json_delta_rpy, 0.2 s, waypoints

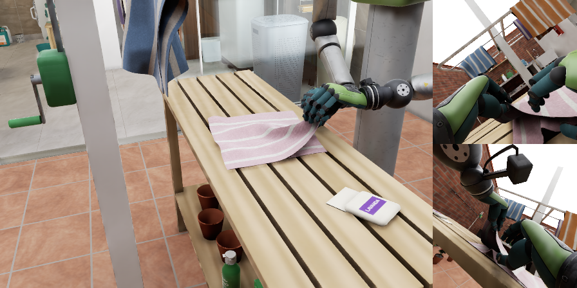R 358 35 765, 87 19 -45, 44 9 89, 31, tips 15 24 124, 21 70 125, 4 70 126, -12 70 122, -27 72 109. L 436 75 807, 67 -38 -64, -56 32 -76, 0, tips 13 -39 125, 24 -48 125, 4 -50 126, -13 -47 122, -28 -49 110. Camera 1156 713 1217, -50 -74 -45, -81 58 -5

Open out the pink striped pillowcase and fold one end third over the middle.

{"right": {"position": {"x": 42.2, "y": -8.5, "z": -2.9}, "thumb": {"thumb_x": 0.0, "thumb_y": -0.3, "thumb_z": 0.0}, "index": {"index_x": 0.0, "index_y": 0.6, "index_z": 0.2}}, "left": {"position": {"x": -0.1, "y": -0.1, "z": 0.1}, "thumb": {"thumb_x": 3.5, "thumb_y": -23.0, "thumb_z": -9.3}, "index": {"index_x": -3.7, "index_y": 11.3, "index_z": -5.2}, "middle": {"middle_x": 0.6, "middle_y": 6.6, "middle_z": -3.4}, "ring": {"ring_x": 0.0, "ring_y": 0.1, "ring_z": 0.0}, "little": {"little_x": 0.1, "little_y": 0.0, "little_z": 0.0}}}
